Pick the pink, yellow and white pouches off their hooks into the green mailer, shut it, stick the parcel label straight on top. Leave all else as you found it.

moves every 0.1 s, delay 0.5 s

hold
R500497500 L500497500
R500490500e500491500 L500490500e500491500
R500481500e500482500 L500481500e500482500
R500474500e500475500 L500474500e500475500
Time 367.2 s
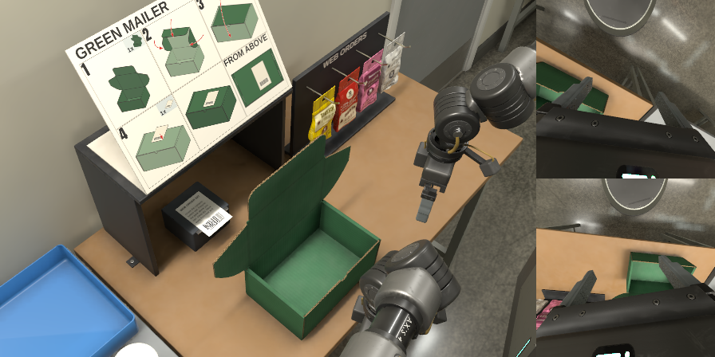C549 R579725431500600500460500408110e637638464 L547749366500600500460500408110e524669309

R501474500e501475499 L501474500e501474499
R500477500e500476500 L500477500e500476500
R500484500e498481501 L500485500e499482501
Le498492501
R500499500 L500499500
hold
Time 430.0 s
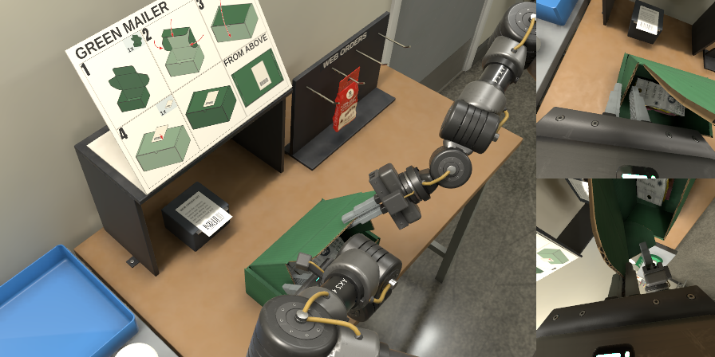C549 R537728417417553481554566449002e622671485 L512756400448571548565496576016e508675331

R499501499500500500500 L457492479497512484500e502521407
R500502499503500503500 L448499492498513482500e504522437
R502503500507500508500 L448502507498514481500e501517475
R503505499511500513500 L454506525498514481500e496508514
R503506499513500515500 L461509537497514482540
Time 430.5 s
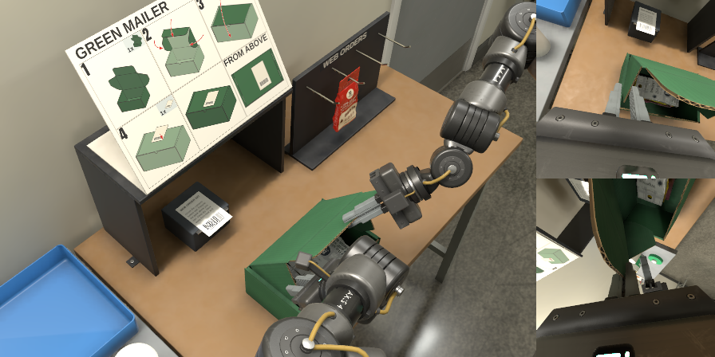C549 R538728417417553481554566449002e622671485 L510746392457576549569492572016e508670310

R502506499515499517500 L469512546497513482540
R502506498515499517500e501549510 L476513549497513483540
R502505499513500515500e506554511 L489512544498510485540
R501503499510500512500e508553509 L501510535498508489540e501505540
R501502499508500511500 L508509528498506490531e506506548
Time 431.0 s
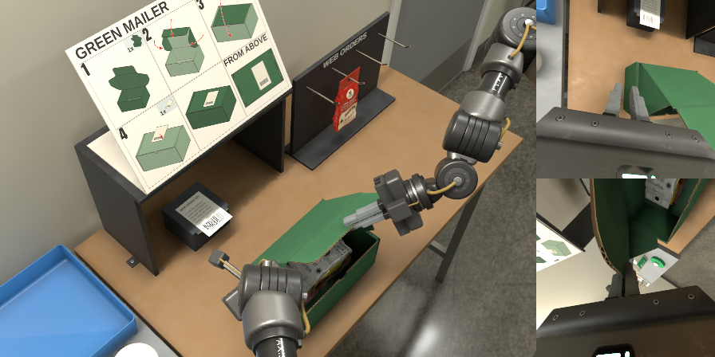C549 R538730416411544488545579458002e620675484 L488748396493586551578473556021e507677302

R501501498508500511500e506563499 L512509526498507491500e508509551
R499501501509500511500e504567491 L517509528498507490500e511511549
R497503505510501512500 L523512527498508490500
R497503505510501512500 L526511527498508489500
R498505503512501514500 L533512530498508489500
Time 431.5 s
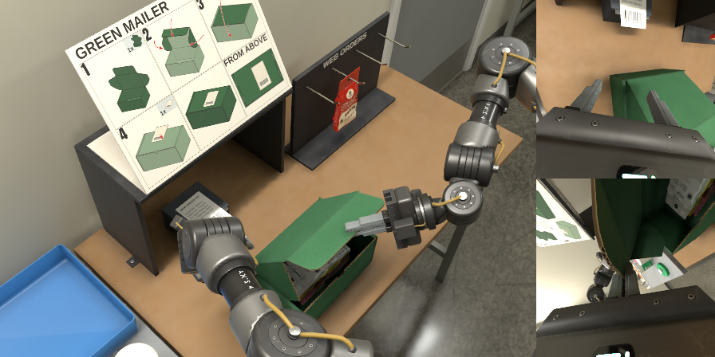C549 R539733415404526493527593476002e621697488 L484753416523586546578455544095e507680332

R499507502514501516500 L538514535498507490500
R500510502516501518500e515556481 L541519540499505493500
R500510502516501519500e520551485 L538523539
R499510502516501518500e523544488 L532518526
R499510501516500518500 L524509512
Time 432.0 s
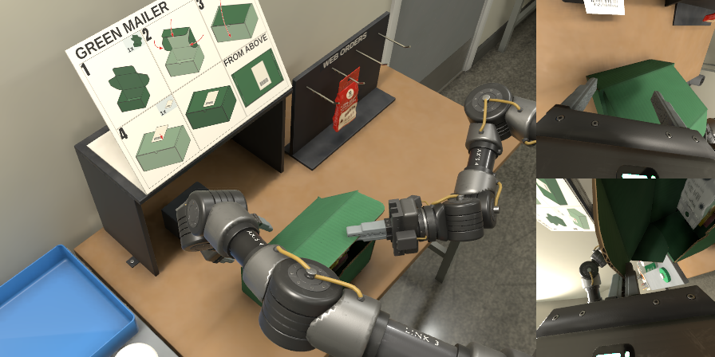C549 R539736416401510496511599491002e622724482 L496759430544581539574443535095e514685355

R498510501516500517500 L513500501
R498511501516500517500e513522492 L506500499500500500500
R497510502515500515500e511519493 L502499499
R497510504513500514510
R498509503509500509500 L501498499
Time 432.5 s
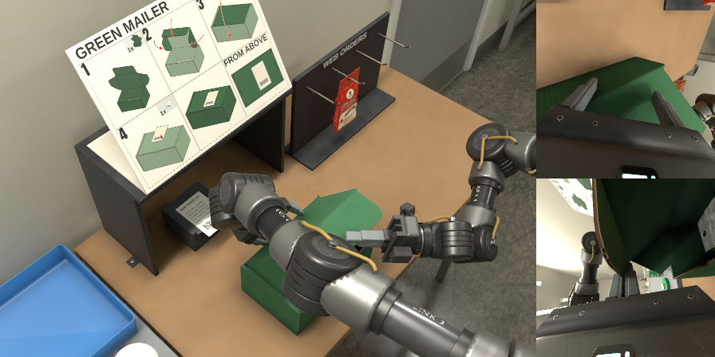C549 R539741416402483496482597516002e630745475 L511766442548580537573441533096e520692367

R499510501504500504514 L501497498
R499509500498501497500
R499508501493501492506
R498508502489501488500
R498509503487500485504
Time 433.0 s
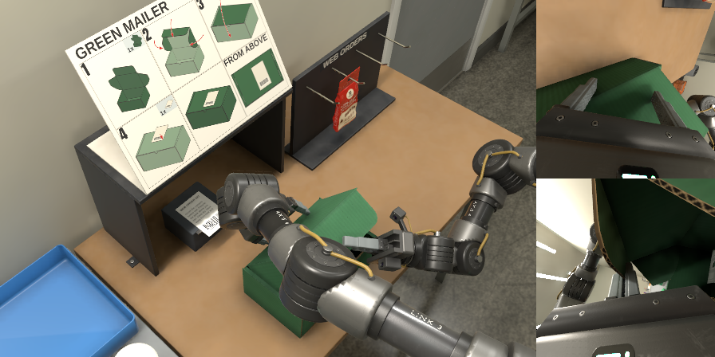C549 R537745417407463490462586535017e634752472 L512766442548580537573441533096e520692366

R498510503486500484500e501494506
R498510502485500484504e499492507 L501500499500501500500
R499510501485500484500 L501500499500501501500
R499510501485500484500 L501500499500501501500
R500509500485500483500 L501501499500501502500
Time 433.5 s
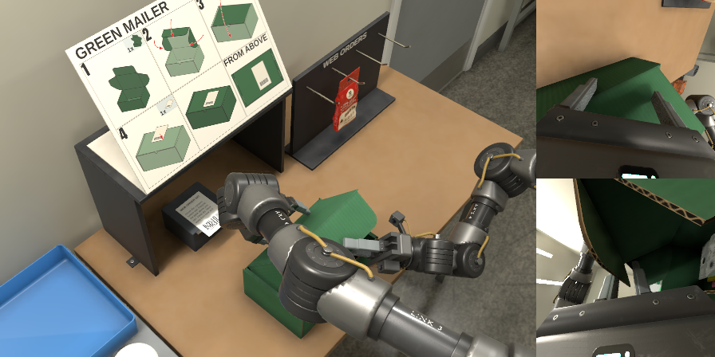C549 R537749418404474494473593525028e635753472 L512765442548580537573441533096e519692365

R500510499485500483505 L501501499500502502500
R501509498485500483500 L501501498501502503500
R501509498485500484500e495480513 L501501498501502503500
R501509499485500484500 L501502498501502503500
R502509498485500484500 L502503499501502503500
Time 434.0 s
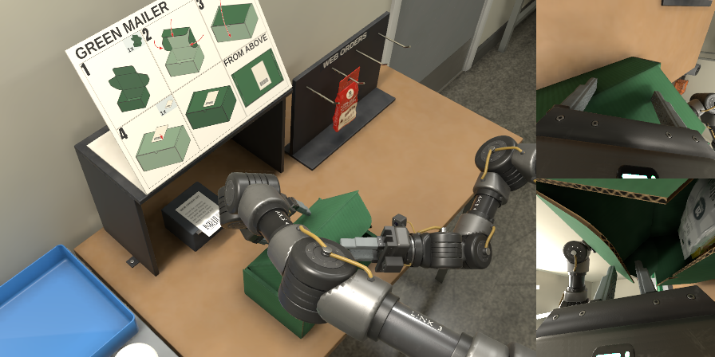C549 R537753418400498497498600501033e635750475 L512766442547580536575442532095e519691365

R503509498485500483500 L503504498502502505500
R505509497486500483503 L503504498502503506500
R505510497486500484500 L502504497502503506500
R505511496486500484500 L502505497502503507500
R505513498489501488500 L502506497501503507500
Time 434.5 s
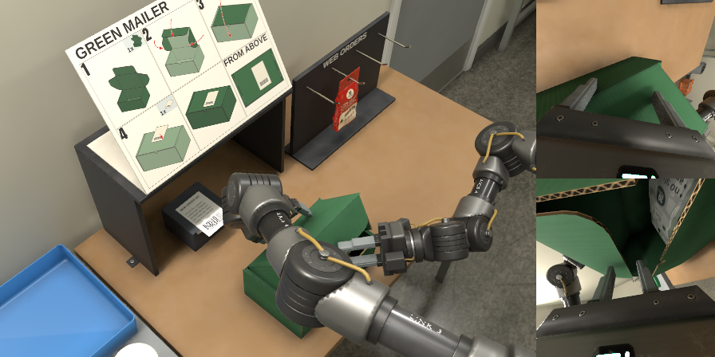C549 R538757417403522494522595478038e634742481 L513766441544582537578445528095e518690362

R504515499494501493500e498495501 L503506498501503508500
R503518499e502505499 L503508498501504509500
R502518499499500498500e503507498 L503507498501503509500
R502516500499500498500 L502507498500503508500
R501513500499500498500 L502507498499503507500
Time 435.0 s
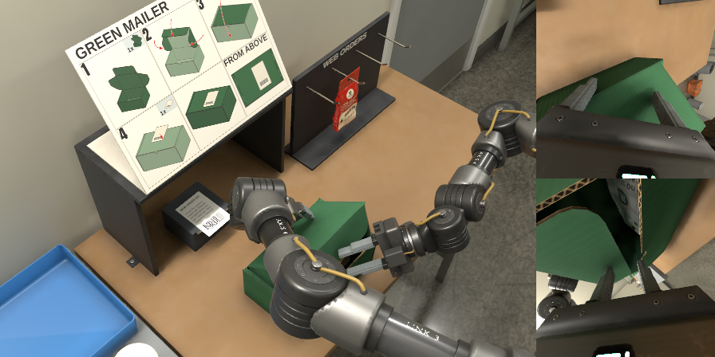C549 R540761414410542487543580459041e632732486 L513766441538584539584451524095e515690357

R500508501499501499500
R499504502
L501505499
hold
hold
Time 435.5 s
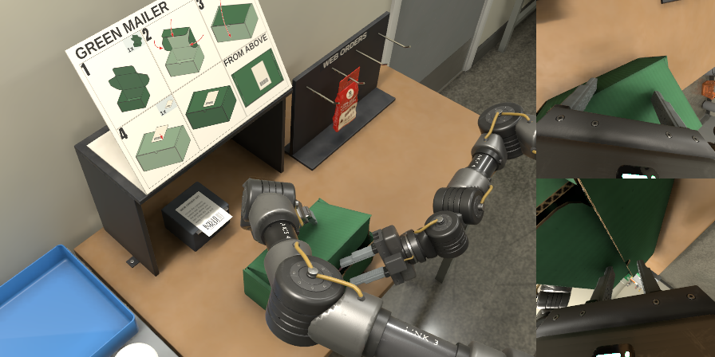C549 R542769413412545486547577457040e634735485 L514767440529587540590461520096e514688355

L499506500499500504500
R501499501 L497507501498500508500
R510496495 L497509501497501511500
R518493490500500500500 L497510501496501511500
R518488491503497498500 L497505501497501508500
R512485494508492497500 L497493501499499504500
